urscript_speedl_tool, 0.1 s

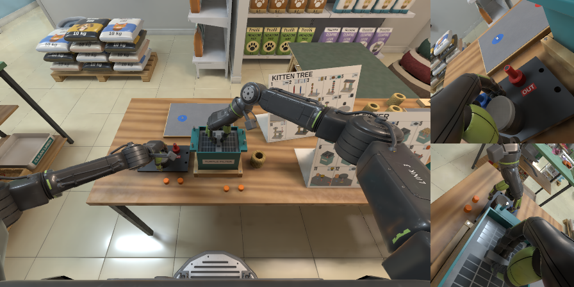R 12 536 433, 0 100 -1, -100 0 -1, 10, tips 15 33 124, 23 59 125, 7 58 126, -10 40 61, -21 39 55. L -218 638 410, 1 100 4, 0 4 -100, 67, tips 15 -6 124, 23 -88 126, 7 -88 126, -10 -40 66, -21 -39 60. Base. Head 0 52. Camera 681, 0 79 61, 100 0 0

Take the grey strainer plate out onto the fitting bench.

speedl(in_tool([-0.003, -0.003, -0.035, 0.00, 0.00, 0.00]), a=5) # right
rq_move(255) # right
set_thumb([0.000, 0.000, 0.000]) # right
set_index([0.000, 0.000, 0.000]) # right
set_middle([0.000, 0.000, 0.000]) # right
set_ring([0.000, 0.000, 0.000]) # right
set_little([0.000, 0.000, 0.000]) # right
speedl(in_tool([0.005, -0.001, -0.048, 0.00, 0.00, 0.00]), a=5) # left
rq_move(78) # left
set_thumb([0.000, 0.000, 0.000]) # left
set_index([0.000, 0.000, 0.000]) # left
set_middle([0.000, 0.000, 0.000]) # left
set_ring([0.000, 0.000, 0.000]) # left
set_little([0.000, 0.000, 0.000]) # left
set_base([0.000, 0.000, 0.00])
set_head([0.00, 0.00])
